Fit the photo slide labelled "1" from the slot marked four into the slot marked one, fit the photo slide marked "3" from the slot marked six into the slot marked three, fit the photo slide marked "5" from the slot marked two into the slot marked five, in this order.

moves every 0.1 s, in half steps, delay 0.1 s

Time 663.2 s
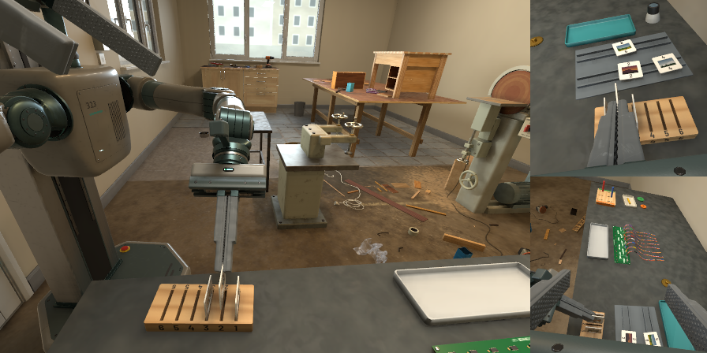C527 R468503313584554493497491400128e365523276 L486572319502562421400500498001e464536454

L479458503
L458476501
L440486501
L425494501
L422502501
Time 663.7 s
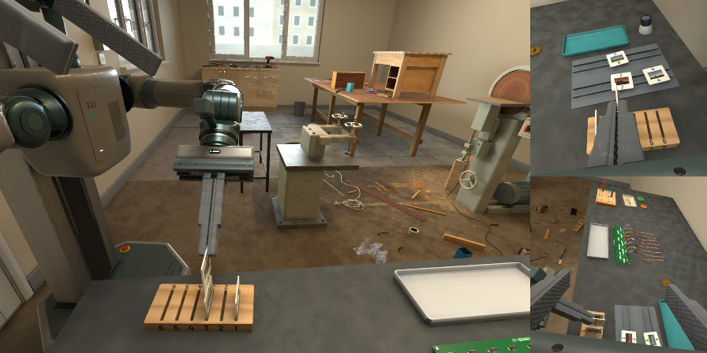C527 R468503313584554493497491400128e365523276 L480566319502562421400500498001e464531455

L437516501
L460534502
L482548502
L493554503
L496546502
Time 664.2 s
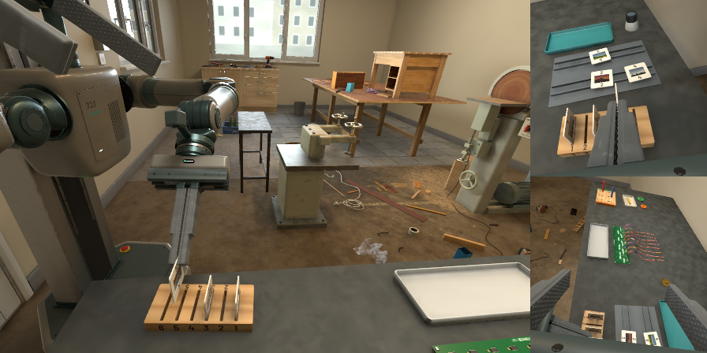C527 R468503313584554493497491400128e365523276 L470572318502562421400500498001e464530457

L496532502
L496518502
hold
hold
hold
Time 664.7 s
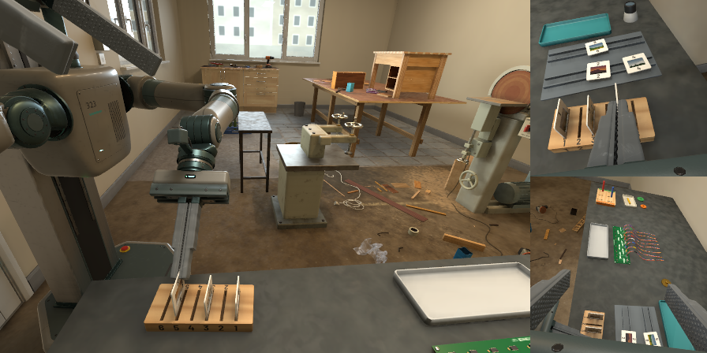C527 R468503313584554493497491400128e365523276 L470578318502562421400500498001e465535457

L498498503
L499500502
L499502502500502500500
L499506502
L498508503
L498512503
L498512503
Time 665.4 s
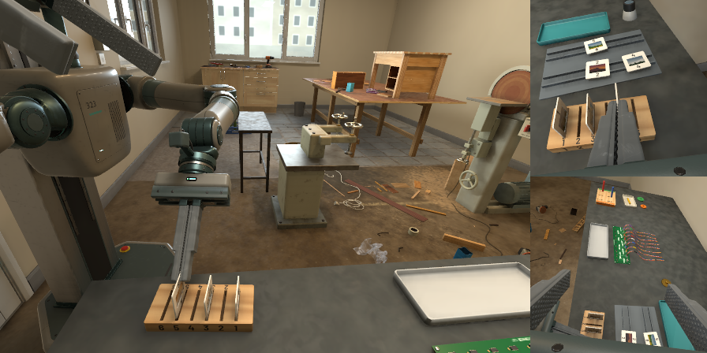C527 R468503313584554493497491400128e365523276 L470580318501562421400500499001e465536457

L499512502
L499512502
L499512502
hold
hold
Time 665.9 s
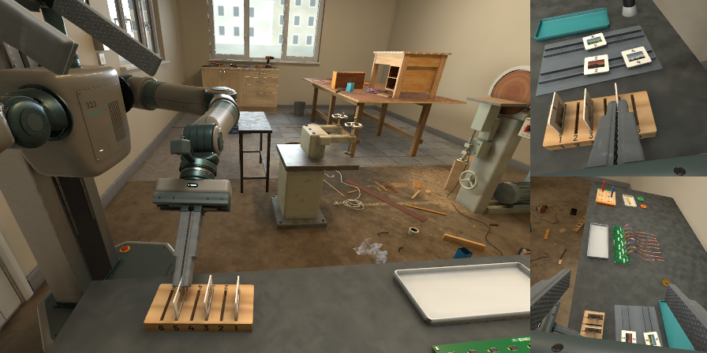C527 R468503313584554493497491400128e365523276 L470583318501562421400500499001e465538457

L498500503500500500510
L498500503500500500509
hold
L497492508
L498482513
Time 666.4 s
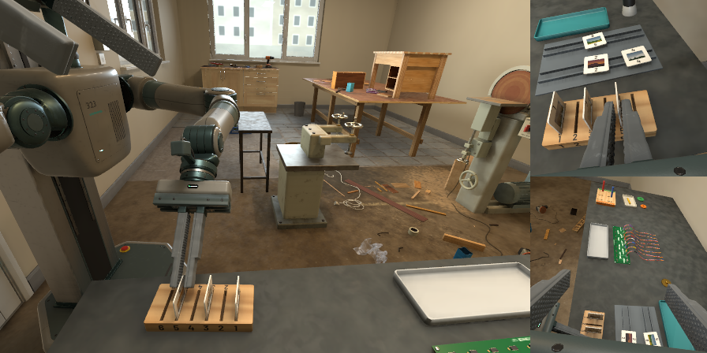C527 R468503313584554493497491400128e365523276 L470583318501561421400500499010e465538457

L498466528
L498452542
L498438554e518452548
L497428563500500500540e519446558
L496424567500500500540
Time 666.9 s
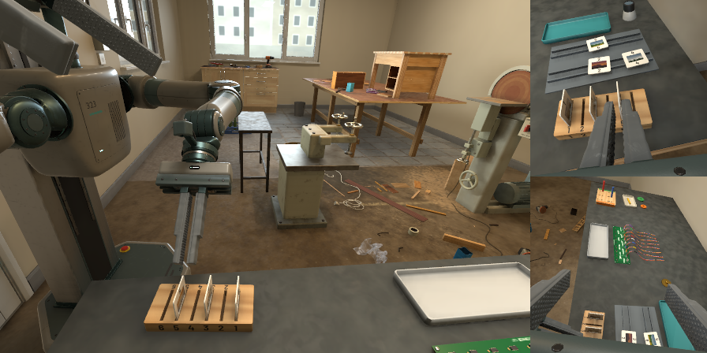C527 R468503313584554493497491400128e365523276 L470575325501561421400500498013e467533463

L496426567500500500540
L496436557500500500540
L496450545500500500540
L496466531500500500538
L498482518
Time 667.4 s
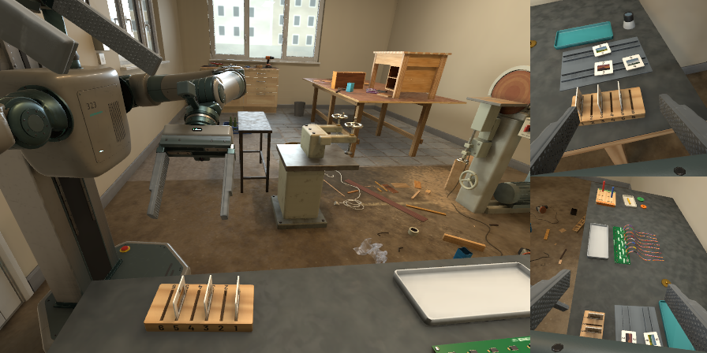C527 R468503313584554493497491400128e365523276 L470562337502561421400500498123e470523475

hold
L498496503
hold
hold
hold
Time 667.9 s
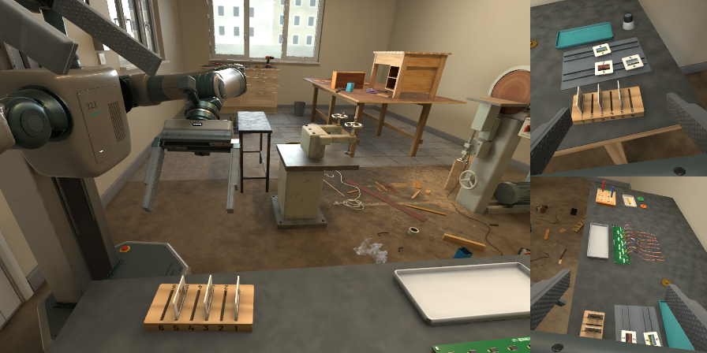C527 R468503313584554493497491400128e365523276 L469560338502561421400500498128e471521477

hold
hold
hold
hold
hold
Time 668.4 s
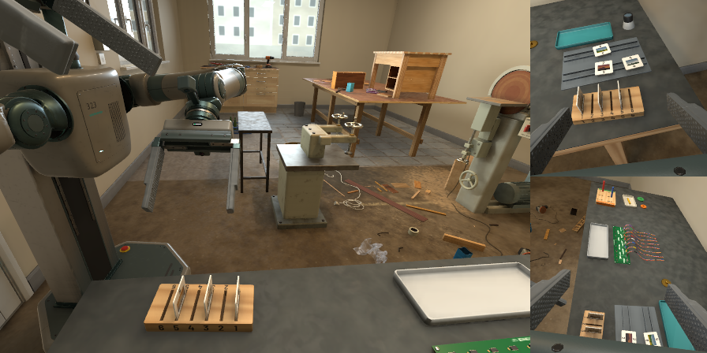C527 R468503313584554493497491400128e365523276 L469560338502561421400500498128e471521477

done
